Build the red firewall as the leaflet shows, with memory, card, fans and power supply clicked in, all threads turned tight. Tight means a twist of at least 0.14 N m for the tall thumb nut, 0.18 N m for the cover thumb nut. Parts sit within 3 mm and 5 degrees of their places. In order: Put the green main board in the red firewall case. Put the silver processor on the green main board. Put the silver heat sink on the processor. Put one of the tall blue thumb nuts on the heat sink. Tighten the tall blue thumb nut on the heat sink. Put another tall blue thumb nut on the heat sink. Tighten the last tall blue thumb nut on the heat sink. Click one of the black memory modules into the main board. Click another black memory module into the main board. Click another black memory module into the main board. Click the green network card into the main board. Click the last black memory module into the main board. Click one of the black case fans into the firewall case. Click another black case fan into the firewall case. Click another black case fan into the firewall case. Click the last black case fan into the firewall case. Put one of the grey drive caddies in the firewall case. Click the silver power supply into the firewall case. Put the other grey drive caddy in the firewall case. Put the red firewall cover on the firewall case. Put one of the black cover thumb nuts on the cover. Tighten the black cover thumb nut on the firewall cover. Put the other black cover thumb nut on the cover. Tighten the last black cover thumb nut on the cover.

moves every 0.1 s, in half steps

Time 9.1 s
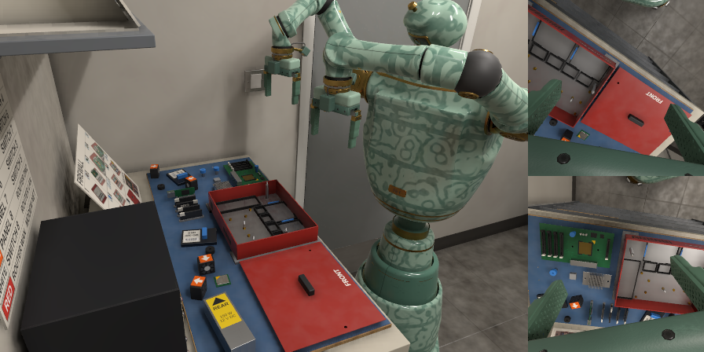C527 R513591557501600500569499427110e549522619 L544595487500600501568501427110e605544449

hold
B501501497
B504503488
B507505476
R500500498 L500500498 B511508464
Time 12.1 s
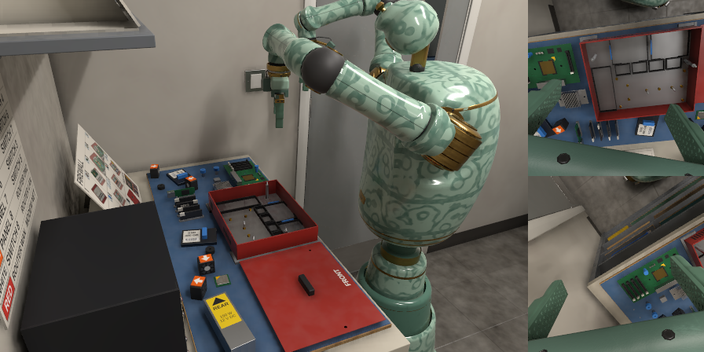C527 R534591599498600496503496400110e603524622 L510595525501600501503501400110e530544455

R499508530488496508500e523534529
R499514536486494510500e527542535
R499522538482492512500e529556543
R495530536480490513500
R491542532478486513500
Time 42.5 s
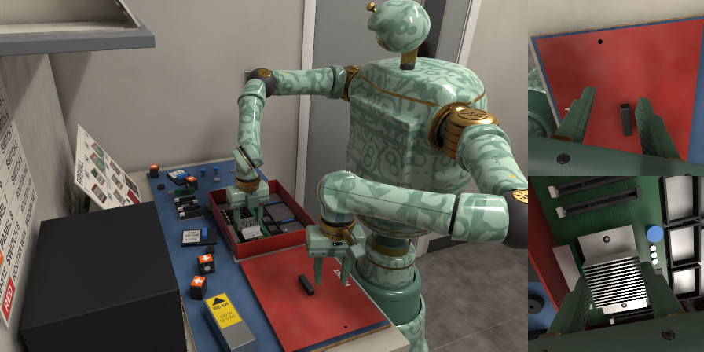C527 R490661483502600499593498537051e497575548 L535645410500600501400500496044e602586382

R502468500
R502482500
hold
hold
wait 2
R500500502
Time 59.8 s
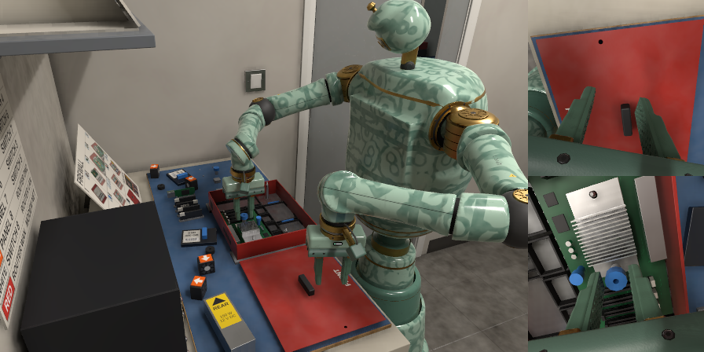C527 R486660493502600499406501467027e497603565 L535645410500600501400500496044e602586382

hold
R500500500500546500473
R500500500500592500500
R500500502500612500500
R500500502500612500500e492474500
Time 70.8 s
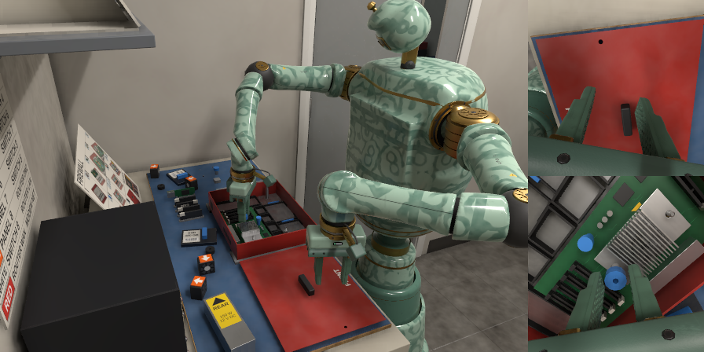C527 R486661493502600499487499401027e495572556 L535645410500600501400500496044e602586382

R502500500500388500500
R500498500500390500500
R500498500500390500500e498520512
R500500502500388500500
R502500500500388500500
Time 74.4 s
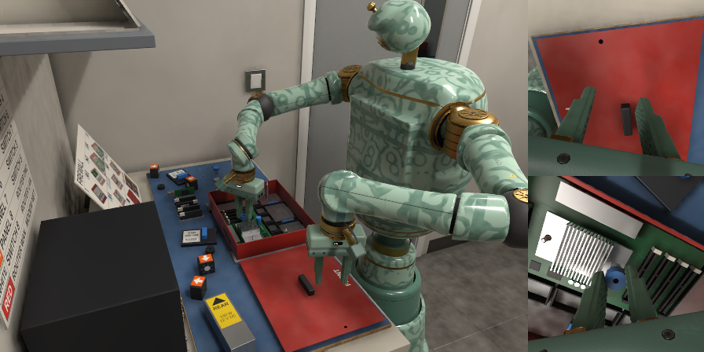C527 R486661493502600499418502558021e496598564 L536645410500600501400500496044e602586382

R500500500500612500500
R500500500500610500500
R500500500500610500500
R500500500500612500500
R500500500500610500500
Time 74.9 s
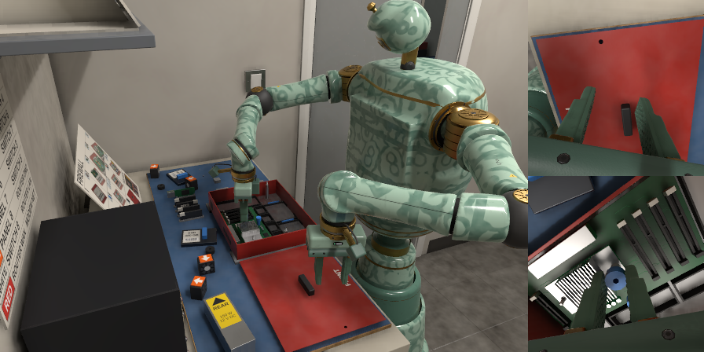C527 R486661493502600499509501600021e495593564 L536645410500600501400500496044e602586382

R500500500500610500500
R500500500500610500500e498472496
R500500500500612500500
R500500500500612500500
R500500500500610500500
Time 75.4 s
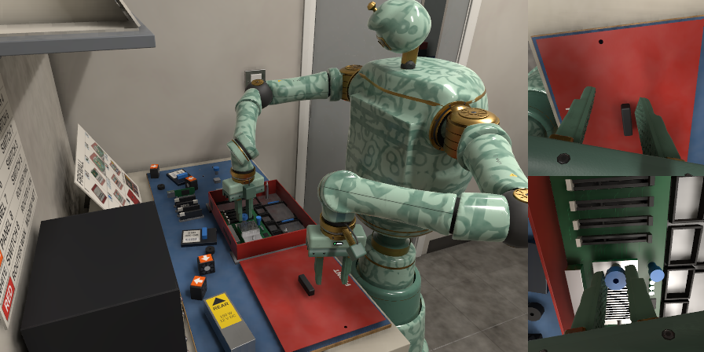C527 R486661493502600499590499543021e494587562 L536645410500600501400500496044e602586382

R500500500500610500500
R500500500500612500500
R500500500500612500500
R500500500500610500500e500470490
R500500500500610500500
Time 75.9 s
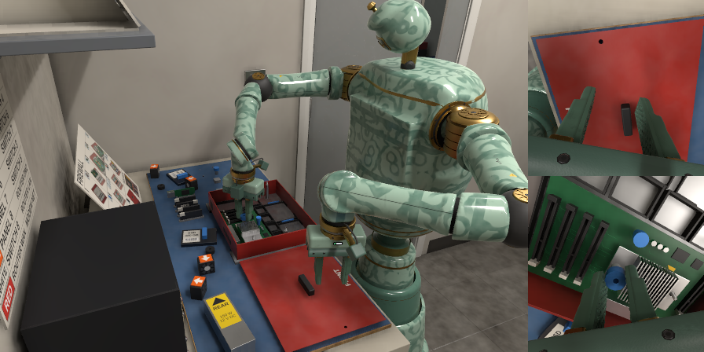C527 R486661493502600499583498445021e494581560 L535645410500600501400500496044e602586382

R502500500500612500500
R502500500500610500500
R502500500500610500500
R502500500500610500500
R502500500500612500500e506468484
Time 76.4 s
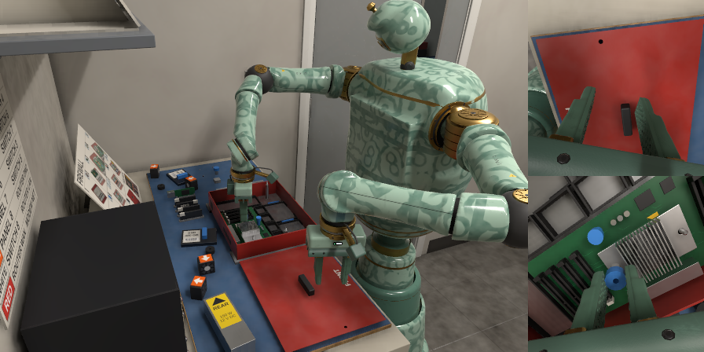C527 R486661493502600499494499400021e495574557 L535645410500600501400500496044e602586382

R502500500500612500500
R502500500500612500500
R502500500500610500500
R502500500500602500500e511470478
R500500500500564500500
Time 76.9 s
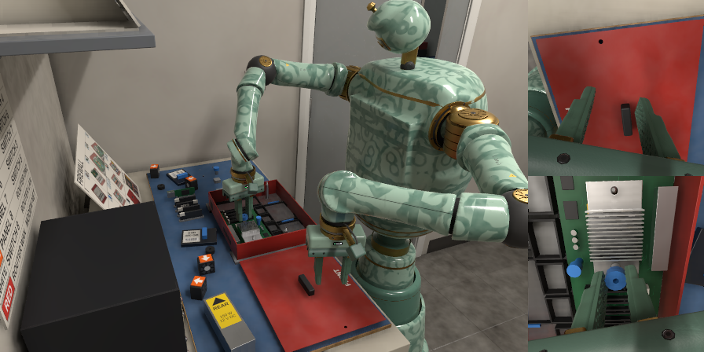C527 R486661493502600499412501453021e497566552 L535645410500600501400500496044e602586382

R500500500500524500500
hold
hold
R500498500500456500510
R500498500500414500507
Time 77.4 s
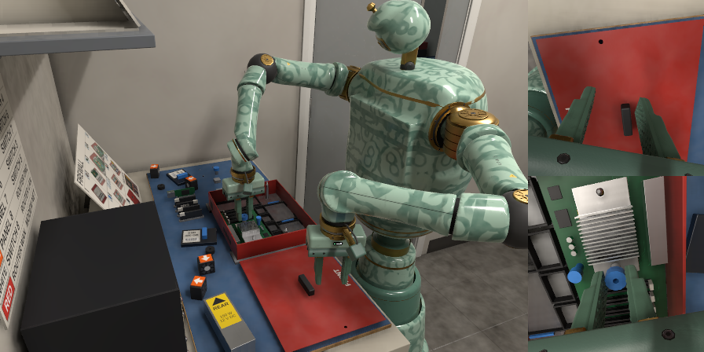C527 R486661493502600499412501452021e497566552 L535645410500600501400500496044e602586382

R502498500500398500500
R502500500500398500500
R500500500500398500500
R500500500500398500500
R500500500500398500500
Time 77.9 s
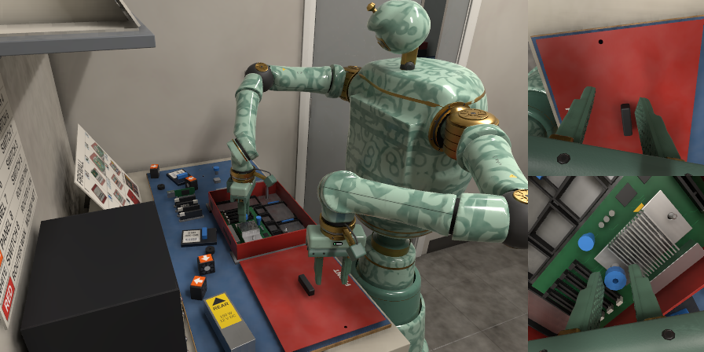C527 R486661492502600499489499401028e495574557 L535645410500600501400500496044e602586382

R500498502500400500500
R502498502500398500500e498520510
R502500500500398500500
R500500500500398500500
R500500500500398500500
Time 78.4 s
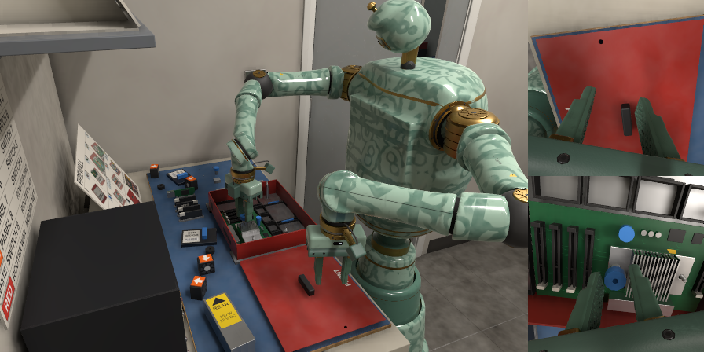C527 R486661493502600499575497434028e494580560 L535645410500600501400500496044e602586382

R500500500500400500500
R502500500500406500500
R502500502500440500500
hold
hold
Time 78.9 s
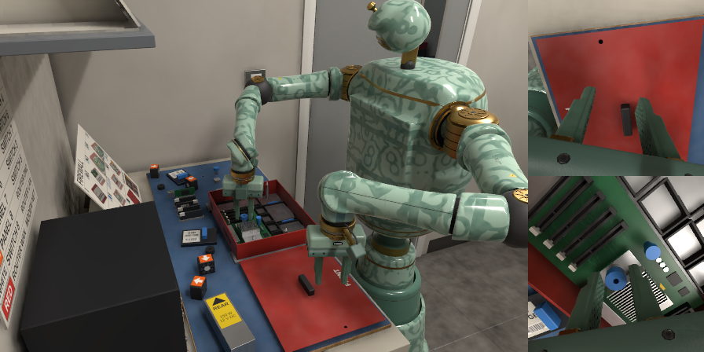C527 R486661493502600499600497492028e494585562 L535645410500600501400500496044e602586382

hold
hold
R500498500500544500472
R500498500500590500500
R500500500500608500500e500470490
R500500500500608500500
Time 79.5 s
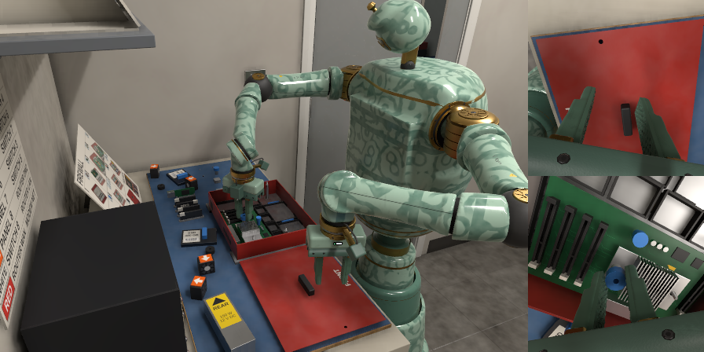C527 R486661493502600499582497443021e494581560 L535645410500600501400500496044e602586382

R500500500500606500500
R500500500500606500500
R500500500500608500500
R500500500500602500500
R500500500500566500500
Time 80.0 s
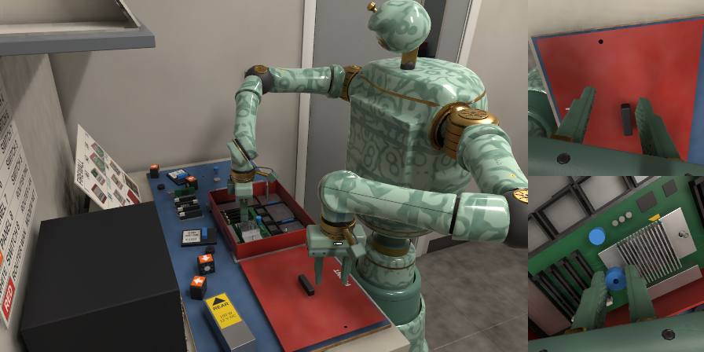C527 R486661493502600498499498400021e495575558 L536645410500600501400500496044e602586382

R500500500500526500500
hold
hold
R500498500500502500510
R500498500500502500508
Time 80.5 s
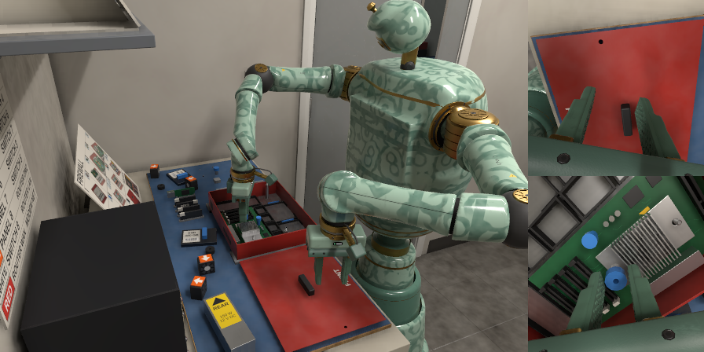C527 R486661493502600498489498401031e495574558 L535645410500600501400500496044e602586382

hold
hold
R500492500
R500476502
R498464514500488500500
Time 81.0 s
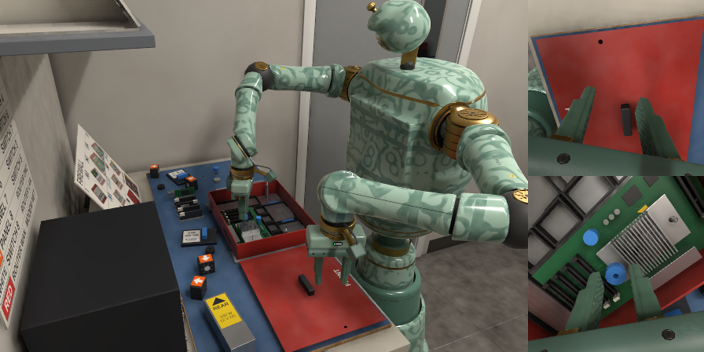C527 R486658493502600498489498401029e495572558 L535645410500600501400500496044e602586382

R489460536500468500500
R480468562500446500509
R472484585500426500500
R467496597500416500500
R465500601502412500500e506516590
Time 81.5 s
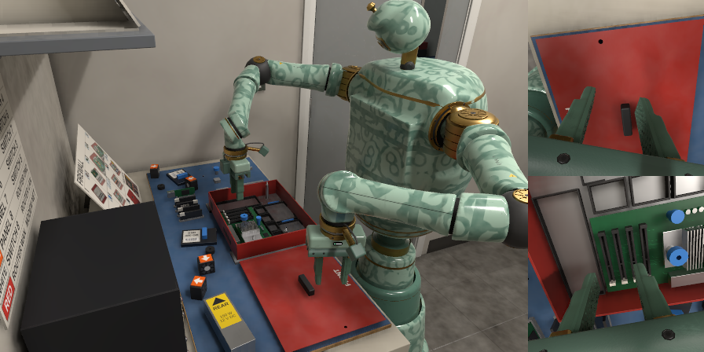C527 R479652513502600498548497413038e494572577 L535645410500600501400500496044e602586382

R467500601502410500500
R467500599500408500500
R467500601500408500500
R465500601502410500500
R465498599502410500500
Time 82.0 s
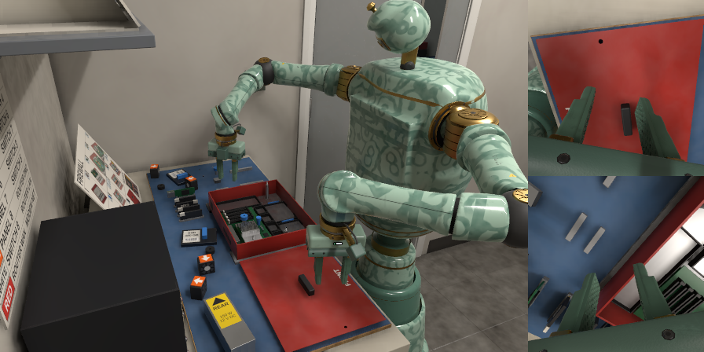C527 R470652540502600498598498479038e499578601 L535645410500600501400500496044e602586382

R467500599500410500500
R467500601500410502500
R467500601500410502500
R467500599502408500500
R467500601502408500500
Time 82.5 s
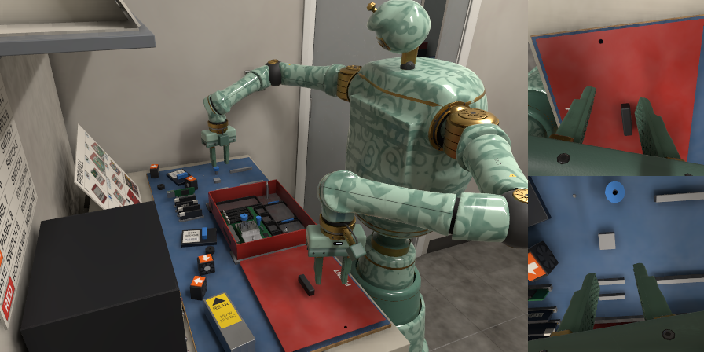C527 R460652567501600498581500559038e508583617 L535645410500600501400500496044e602586382

R468504593500414500500e523504531
R472512583500424500500
R480520560500444502500
R491530532500470502500
R498526512
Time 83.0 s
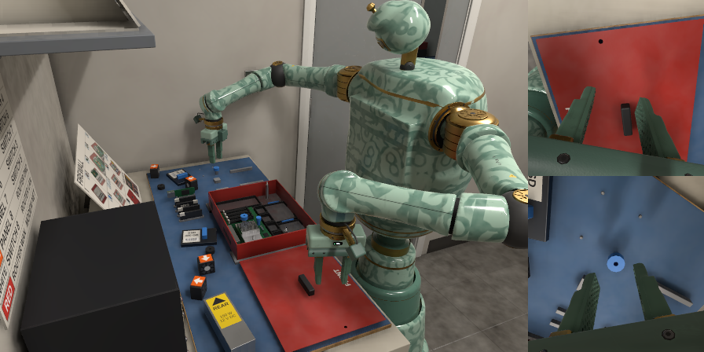C527 R455658583501600498542501591038e513585623 L535645410500600501400500496044e602586381

R500512502
hold
hold
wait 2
R500500498500498500500
hold
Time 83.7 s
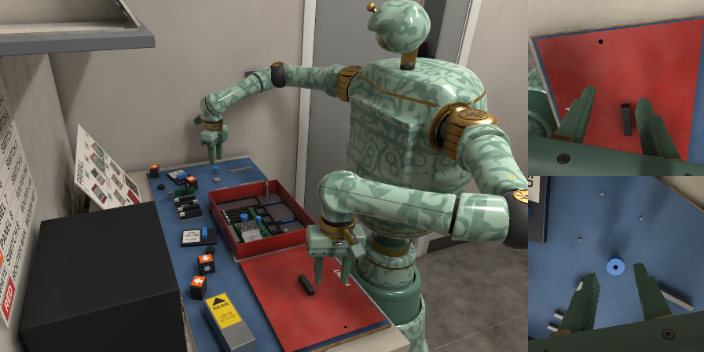C527 R455659583501600498542501591038e513586622 L535645410500600501400500496044e602586382

hold
hold
R500508500
R500520500502500500500
R500528500
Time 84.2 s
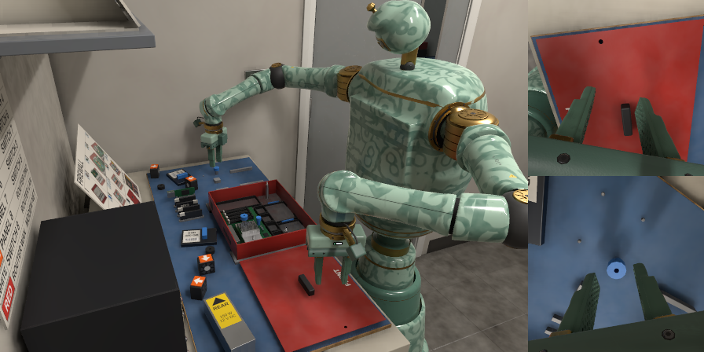C527 R454662583501600499542501591038e512587622 L535645410500600501400500496044e602586382

R502530500
R500524500
R502516500
hold
hold
hold
